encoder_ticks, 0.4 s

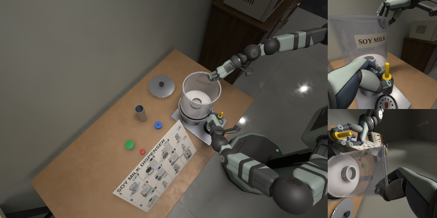R joints 123 0 48 71 -3 -13 -81, 611 149 323, 51 25 -82, 2 96 30, 0, tips 12 31 104, 17 40 104, 2 44 105, -11 48 102. L joints 146 53 -7 112 -23 -21 -26, 470 235 207, -12 -73 -67, -98 18 -1, 9, tips 16 -25 104, 16 -55 105, 5 -38 52, -8 -36 47. Torso joints 693. Base. Camera 458 649 1030, 29 -29 -91, -75 -66 -3
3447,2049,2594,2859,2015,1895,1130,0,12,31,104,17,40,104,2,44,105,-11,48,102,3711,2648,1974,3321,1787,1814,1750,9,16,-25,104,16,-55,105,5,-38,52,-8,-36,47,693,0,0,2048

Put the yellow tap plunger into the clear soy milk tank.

3444,2048,2595,2857,2015,1899,1132,0,19,69,79,16,22,94,4,32,98,-9,39,98,3703,2650,1976,3319,1785,1816,1747,8,16,-24,104,15,-56,105,5,-38,53,-8,-35,47,693,0,0,2048
